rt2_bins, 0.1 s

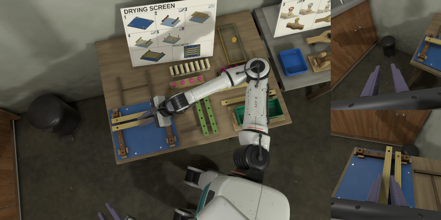R 479 -288 862, 57 34 -75, 52 -85 1, 22. L 475 95 975, 69 -25 -68, -34 -94 0, 31. Base. Camera 302 -119 1921, 8 -23 -97, -95 -31 -1

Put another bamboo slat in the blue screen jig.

0 128 128 125 128 128 128 255 128 128 128 128 128 128 193 128 128 128
